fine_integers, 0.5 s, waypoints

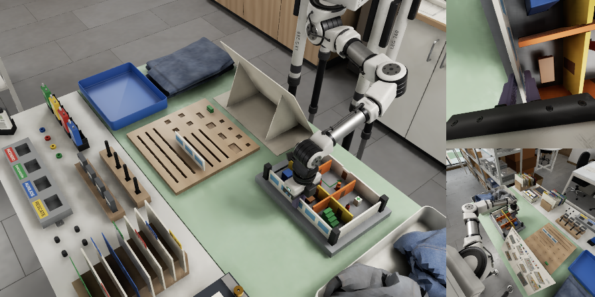R 746 258 55, 0 0 -100, -96 27 0, 16. Base. Camera 1533 595 1138, -54 -44 -71, -64 77 0
74627,25816,5541,-18983,25028,53,1551,0,0,0

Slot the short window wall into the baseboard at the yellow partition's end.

74692,24969,10237,-18971,25030,24,1551,2,11,1
